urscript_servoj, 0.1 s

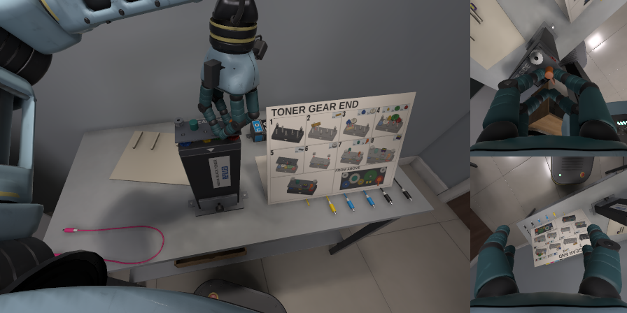R joints 158 49 -116 94 -45 115 135, 362 -250 495, 0 0 -100, 0 100 0, 112, tips 19 -66 131, 19 66 131, -19 66 131, -19 -66 131. L joints 115 34 -88 104 -60 105 -38, 379 100 339, -13 6 -99, -38 -92 0, 8, tips 18 13 130, 19 -11 131, -19 -5 131, -19 7 131. Torso joints 622. Base. Camera 125 18 595, 59 15 -79, 25 -97 0
servoj([2.7572, 0.8508, -2.0222, 1.6399, -0.7865, 2.0033, 2.3592]) # right
rq_move(0) # right
set_thumb([0.019, -0.066, 0.131]) # right
set_index([0.019, 0.066, 0.131]) # right
set_middle([-0.019, 0.066, 0.131]) # right
set_ring([-0.019, -0.066, 0.131]) # right
servoj([1.9999, 0.5880, -1.5317, 1.8112, -1.0421, 1.8376, -0.6684]) # left
rq_move(238) # left
set_thumb([0.018, 0.013, 0.130]) # left
set_index([0.019, -0.011, 0.131]) # left
set_middle([-0.019, -0.005, 0.131]) # left
set_ring([-0.019, 0.007, 0.131]) # left
set_torso([0.622])
set_base([0.000, 0.000, 0.0000])

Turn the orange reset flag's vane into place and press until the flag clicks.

servoj([2.0000, 0.5880, -1.5316, 1.8110, -1.0422, 1.8372, -0.6669]) # left
rq_move(232) # left
set_thumb([0.018, 0.015, 0.130]) # left
set_index([0.019, -0.013, 0.131]) # left
set_middle([-0.019, -0.007, 0.131]) # left
set_ring([-0.019, 0.009, 0.131]) # left
